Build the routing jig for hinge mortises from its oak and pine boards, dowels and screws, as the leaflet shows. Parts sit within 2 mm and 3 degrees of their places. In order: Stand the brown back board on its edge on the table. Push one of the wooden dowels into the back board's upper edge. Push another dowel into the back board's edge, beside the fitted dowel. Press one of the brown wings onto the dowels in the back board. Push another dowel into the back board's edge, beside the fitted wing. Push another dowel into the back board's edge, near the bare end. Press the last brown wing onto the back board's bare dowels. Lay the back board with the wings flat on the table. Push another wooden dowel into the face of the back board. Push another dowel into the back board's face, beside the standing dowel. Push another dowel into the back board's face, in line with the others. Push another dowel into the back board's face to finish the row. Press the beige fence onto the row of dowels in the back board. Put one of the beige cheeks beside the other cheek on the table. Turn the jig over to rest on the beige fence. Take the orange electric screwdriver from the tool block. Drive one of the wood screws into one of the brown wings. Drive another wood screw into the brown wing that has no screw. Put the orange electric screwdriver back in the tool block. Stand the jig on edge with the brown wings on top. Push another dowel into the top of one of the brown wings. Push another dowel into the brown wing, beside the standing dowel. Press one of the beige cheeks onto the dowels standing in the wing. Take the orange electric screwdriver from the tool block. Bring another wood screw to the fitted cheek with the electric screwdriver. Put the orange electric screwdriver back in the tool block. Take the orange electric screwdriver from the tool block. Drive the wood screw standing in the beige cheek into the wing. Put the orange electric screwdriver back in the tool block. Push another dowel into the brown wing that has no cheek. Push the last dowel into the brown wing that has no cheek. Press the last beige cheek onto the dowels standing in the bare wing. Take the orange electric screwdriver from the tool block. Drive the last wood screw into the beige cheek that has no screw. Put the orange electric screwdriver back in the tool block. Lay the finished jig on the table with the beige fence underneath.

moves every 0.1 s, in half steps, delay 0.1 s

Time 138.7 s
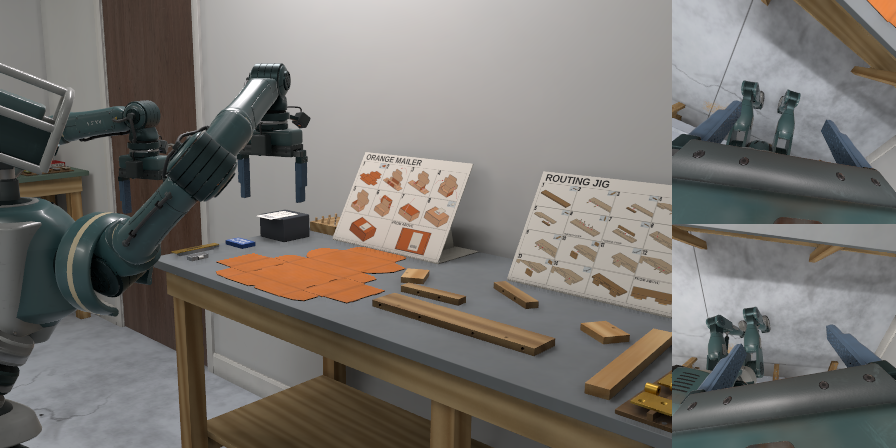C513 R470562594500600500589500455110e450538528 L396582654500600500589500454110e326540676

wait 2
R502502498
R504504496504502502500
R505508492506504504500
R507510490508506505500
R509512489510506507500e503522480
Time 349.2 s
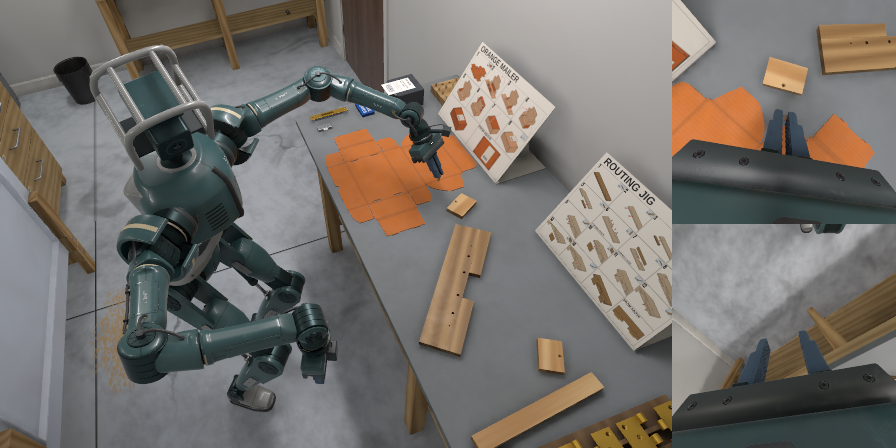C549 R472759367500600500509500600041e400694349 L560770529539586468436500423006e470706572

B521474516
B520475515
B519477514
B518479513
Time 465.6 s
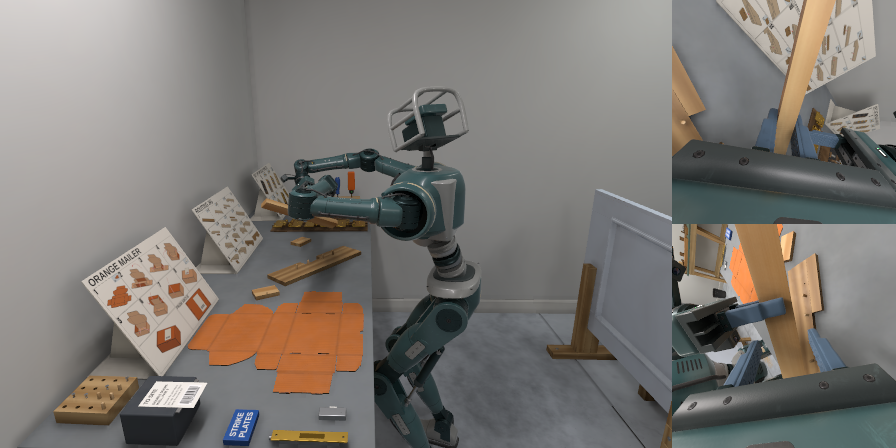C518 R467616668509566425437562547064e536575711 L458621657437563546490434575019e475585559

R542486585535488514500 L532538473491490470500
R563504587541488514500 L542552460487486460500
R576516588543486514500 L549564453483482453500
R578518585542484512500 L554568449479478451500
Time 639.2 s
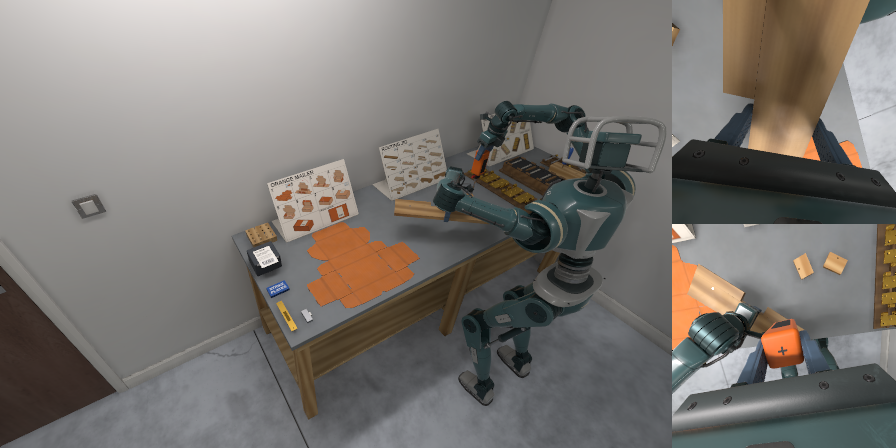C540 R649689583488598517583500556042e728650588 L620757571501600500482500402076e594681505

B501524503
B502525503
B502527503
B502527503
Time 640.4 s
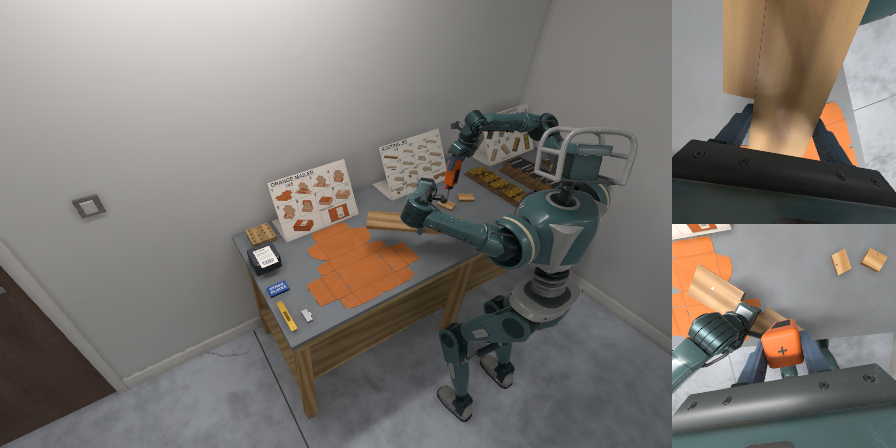C540 R615689564488598517581500559042e695650572 L586757551501600500485500401076e563681485

B502535504
B502535504
B502536504
B501536504
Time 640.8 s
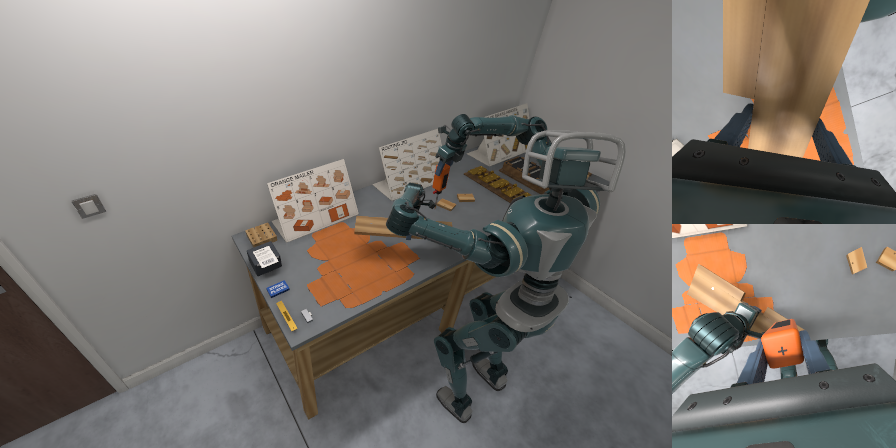C540 R601689556488598517580500560042e681650565 L573757543501600500486500401076e550681476

B502538504
B502538504
B502538504
B502539505
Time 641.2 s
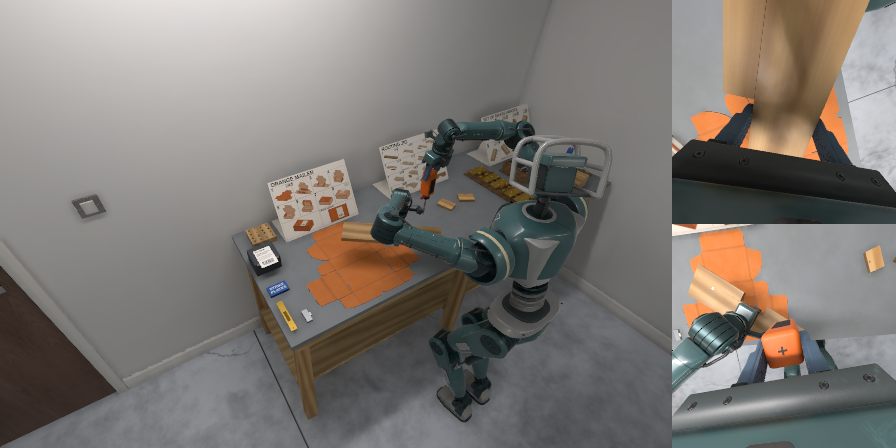C540 R588689548487598517580500561042e666650557 L560757535501600500487500401076e537681467

B502540505
B502540504
B502540504
B502541505
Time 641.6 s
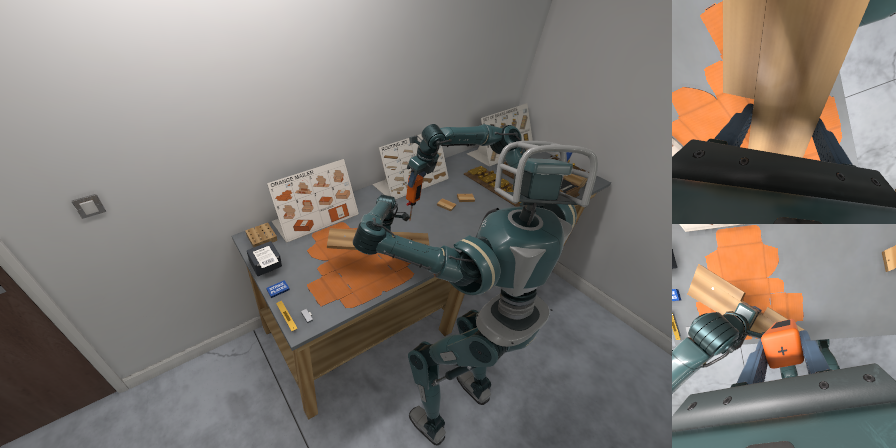C540 R572689539487598517579500562042e651650548 L545757525501600500488500401076e522681456

B502541505
B502541505
B502541505
B502542505
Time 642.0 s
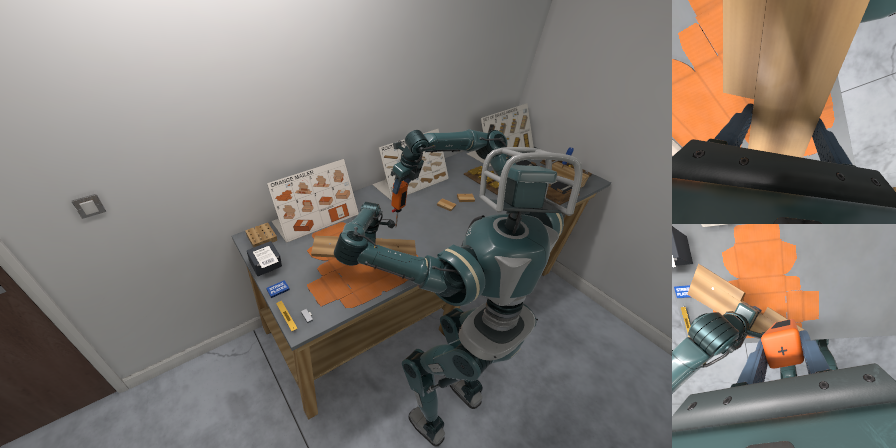C540 R557689529487598517578500563042e635650539 L529757515501600500490500401076e508681446

B503542504
B503543504
B502543505
B502543505
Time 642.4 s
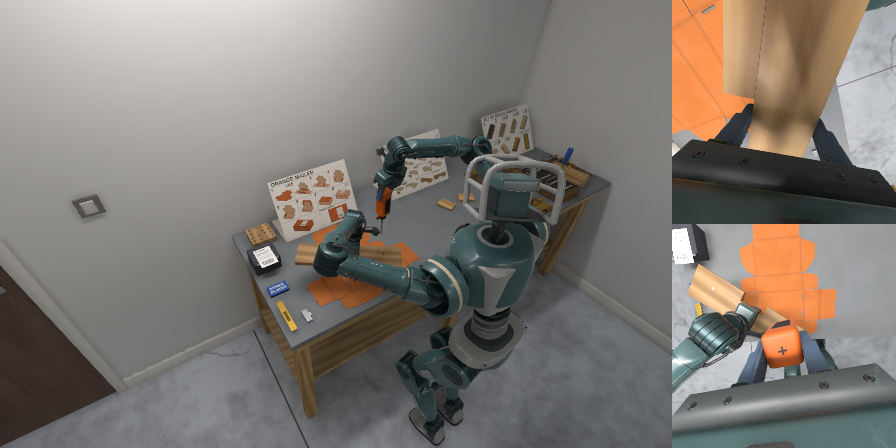C540 R538689517487598516577500564042e619650530 L511757502501600500491500400076e493681435

B502543505
B502543505
B502543505
B502542505
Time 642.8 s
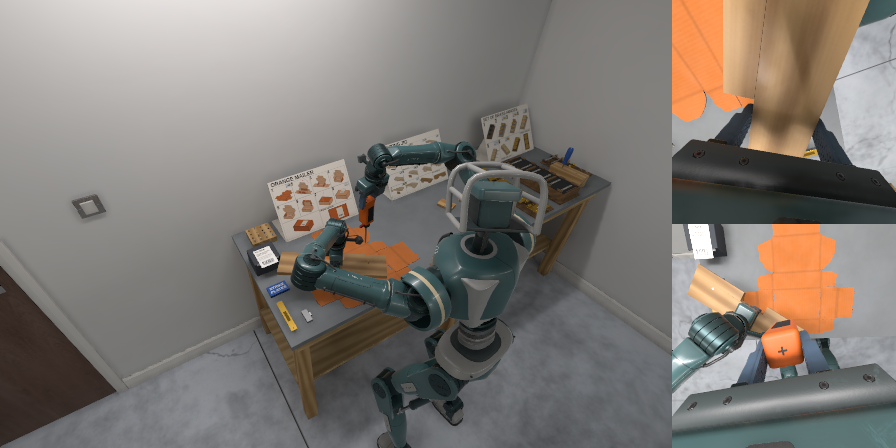C540 R522689506486598516576500565042e602650520 L495757491501600500493500400076e477681423

B502542505
B503543505
B503544505
B502543505
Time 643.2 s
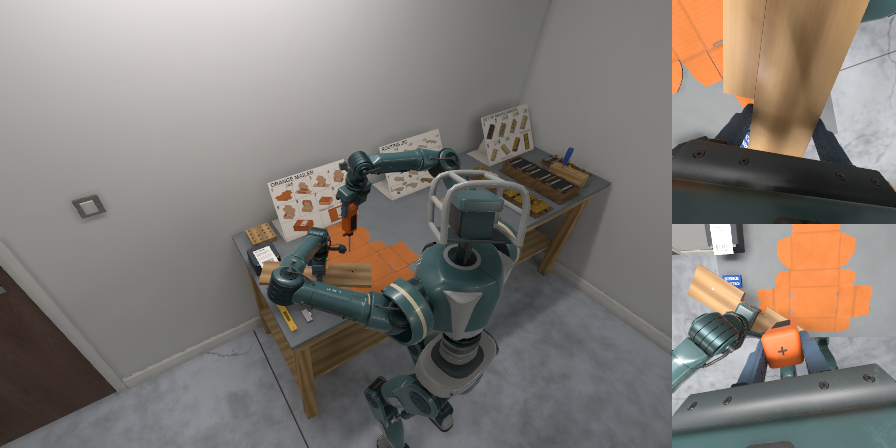C540 R506689495486598516575500566042e586650510 L479757479501600500494500400076e463681411

B502543504
B502542504
B502542505
B502542505
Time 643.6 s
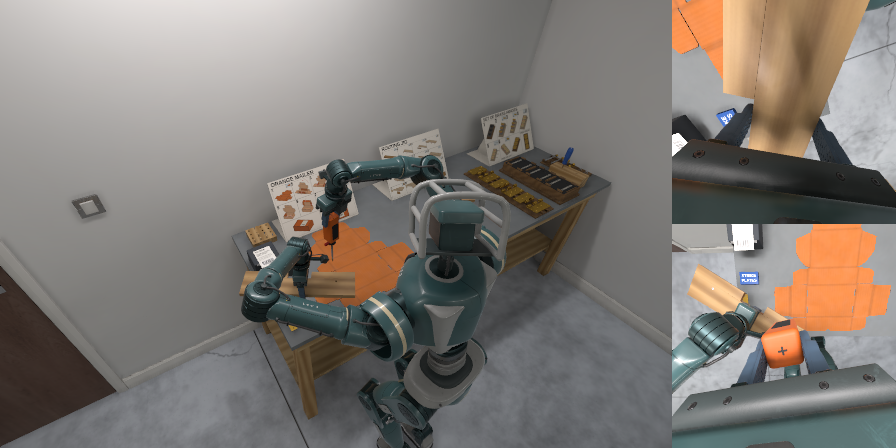C540 R490689483486598516574500567042e570650499 L464757467501600500496500400076e448681399

B502542505
B502541505
B502540505
B503540504
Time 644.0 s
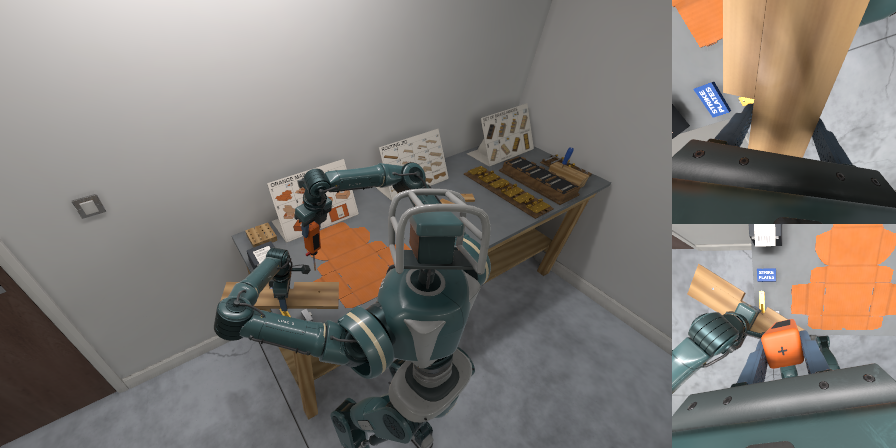C540 R475689471486598516573500568042e554650489 L449757455501600500497500400076e434681387

B503541504
B502540504
B502540505
B502539505
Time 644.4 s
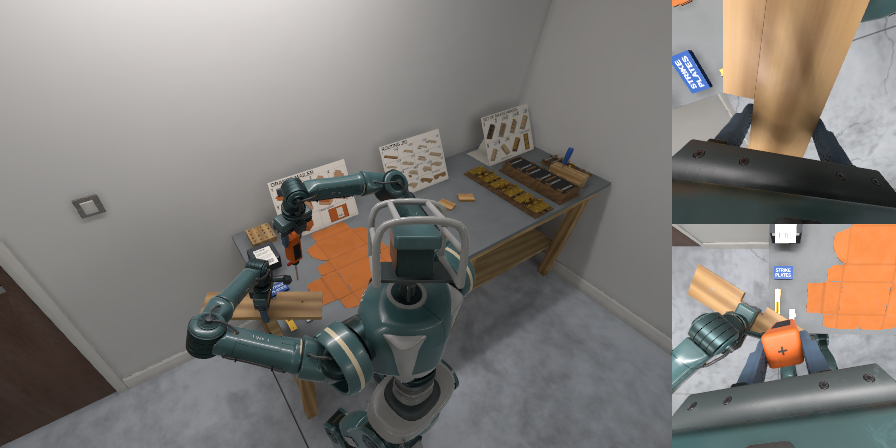C540 R460689461486598515572500569042e539650479 L434757444501600500498500400076e420681375

B502538504
B502537504
B502538504
B502536504
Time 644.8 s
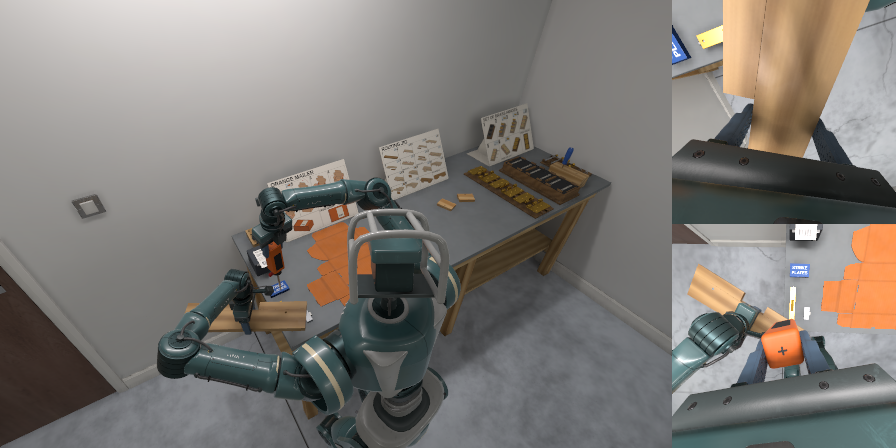C540 R447689450485598515571500570042e525650469 L421757433501600500500500400076e407681364

B502536504
B502536504
B501535504
B501534504
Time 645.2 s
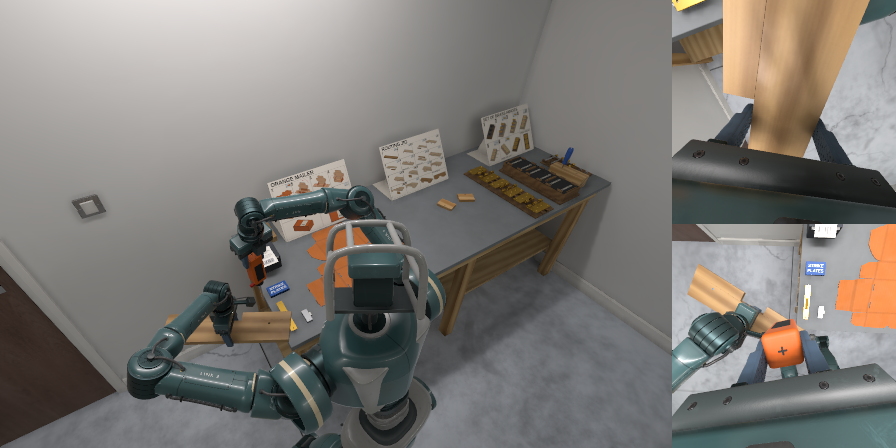C540 R434689439485598515571500571042e512650460 L408757422501600500501500400076e395681353

B502533504
B502532504
B502531503
B502530503
